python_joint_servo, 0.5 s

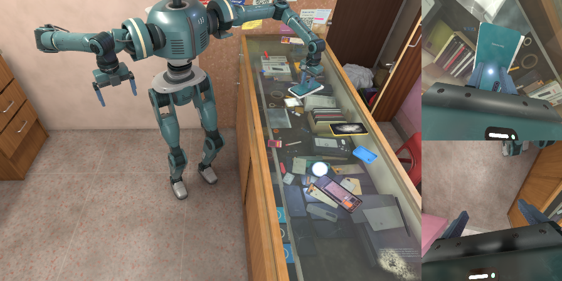R joints 31 106 -10 126 -66 99 -148, 285 -387 261, 0 0 -100, 0 100 0, 110. L joints 70 85 -85 91 88 -77 98, 382 530 41, -1 1 -100, -100 -5 1, 36. Torso joints 460. Base. Camera 1177 -512 882, -60 35 -72, 51 86 -2
right.servo_j([0.538, 1.846, -0.175, 2.196, -1.153, 1.727, -2.581])
right.gripper.move(0.110)
left.servo_j([1.230, 1.491, -1.475, 1.585, 1.535, -1.336, 1.715])
left.gripper.move(0.036)
torso.move(0.460)
base.move(0.000, 0.000, 0.000)

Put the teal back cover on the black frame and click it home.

right.servo_j([0.542, 1.847, -0.181, 2.198, -1.154, 1.725, -2.582])
left.servo_j([1.327, 1.550, -1.353, 1.688, 1.560, -1.556, 1.756])
left.gripper.move(0.086)
